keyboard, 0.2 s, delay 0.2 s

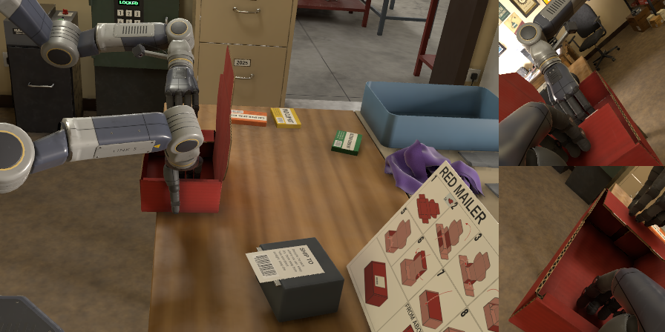R -98 656 1011, 4 100 -4, -9 5 99, 57, tips 15 11 124, 21 82 125, 4 83 125, -13 83 122, -28 86 109. L -126 585 1220, 7 95 -29, -10 30 95, 31, tips 15 -24 125, 21 -69 125, 4 -71 126, -13 -71 122, -28 -73 109. Base. Camera 675, 4 49 87, 100 -9 0

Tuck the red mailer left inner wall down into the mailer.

R> x1 index 0 1 0 L> f18 s1 i6 j1
